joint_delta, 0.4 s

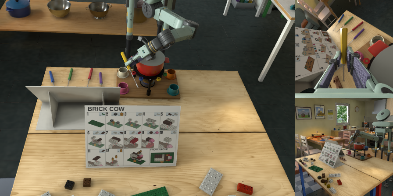R joints -37 94 71 77 54 80 91, 803 -179 230, -5 -71 -70, -73 50 -46, 16. Torso joints 590. Base. Camera 1948 -258 1139, -69 12 -71, 8 99 9

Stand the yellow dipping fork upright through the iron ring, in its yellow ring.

R481474457396412555465484 B500500500
